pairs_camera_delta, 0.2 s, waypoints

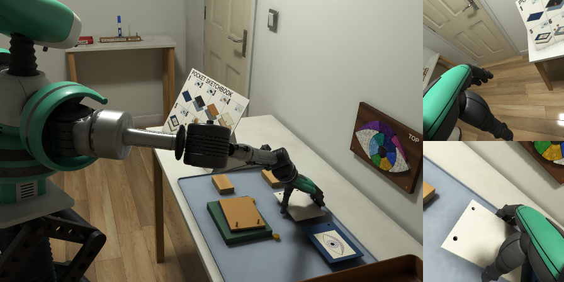R 270 200 1269, -2 87 48, 95 -14 29, 96, tips 3 -8 122, 22 105 122, 3 105 122, -15 105 120, -30 108 100. L -563 -355 1508, -3 89 45, -69 31 -66, 96, tips 15 12 123, 21 -106 124, 4 -106 125, -13 -107 122, -28 -104 102. Base. Camera 771, 3 -89 -45

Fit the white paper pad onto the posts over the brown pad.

R: position x=+0 y=-5 z=-2 rotation rx=+0.0 ry=+0.1 rz=+0.0 grip=-12 thumb thumb_x=-1 thumb_y=+13 thumb_z=+2 index index_x=+0 index_y=-4 index_z=+1 middle middle_x=+0 middle_y=-3 middle_z=+0 ring ring_x=+0 ring_y=-5 ring_z=+1 little little_x=+1 little_y=-1 little_z=+1 | L: position x=+0 y=+0 z=+0 | base forward=+0 left=+0 turn_left=+0.0
